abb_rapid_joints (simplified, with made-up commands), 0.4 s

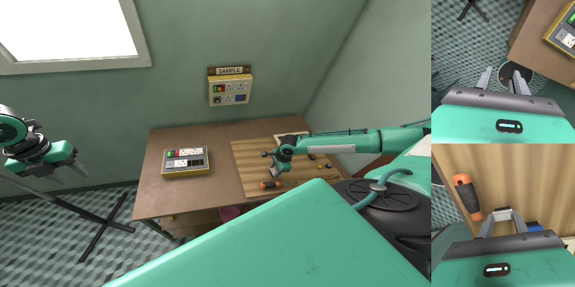R joints 55 87 -94 118 68 -57 -37, 358 -477 45, 0 0 -100, 96 -27 0, 43. L joints 88 59 -81 119 93 -97 59, 497 277 317, 0 1 -100, -1 -100 -1, 48. Torso joints 704. Base. Head -24 49. Camera 125 -33 713, 60 -27 -75, -41 -91 0
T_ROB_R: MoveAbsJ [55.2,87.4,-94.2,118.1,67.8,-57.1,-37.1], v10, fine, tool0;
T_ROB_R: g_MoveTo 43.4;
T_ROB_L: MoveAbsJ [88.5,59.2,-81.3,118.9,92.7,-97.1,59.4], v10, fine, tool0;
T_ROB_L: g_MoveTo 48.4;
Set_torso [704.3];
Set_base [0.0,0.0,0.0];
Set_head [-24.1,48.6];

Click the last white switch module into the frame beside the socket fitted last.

T_ROB_R: MoveAbsJ [58.8,90.0,-89.0,123.5,72.3,-65.1,-37.0], v200, fine, tool0;
T_ROB_R: g_MoveTo 33.4;
T_ROB_L: MoveAbsJ [88.5,59.2,-81.3,118.8,92.7,-97.1,59.4], v10, fine, tool0;
Set_head [-24.0,48.7];
